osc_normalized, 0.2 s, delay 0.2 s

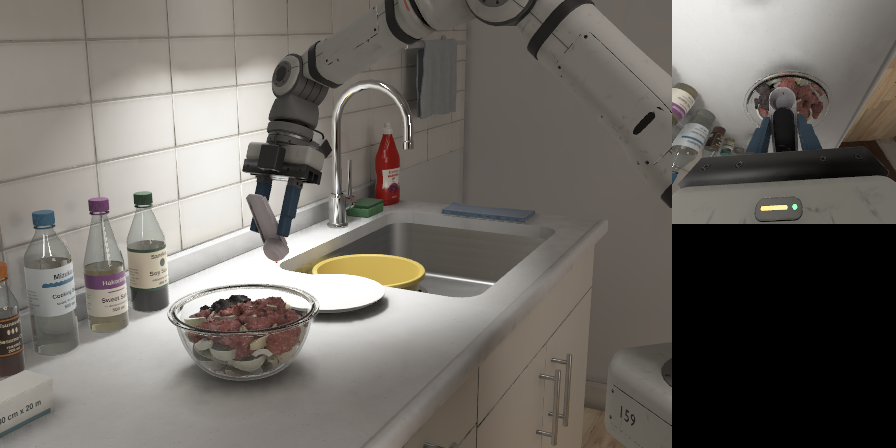R 494 -467 192, 29 28 -92, -71 71 -1, 36. Camera 698 665 475, -25 -94 -24, -96 26 -1

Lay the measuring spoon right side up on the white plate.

[-0.131, -0.170, -0.033, -0.150, 0.149, 0.001, 0.52]
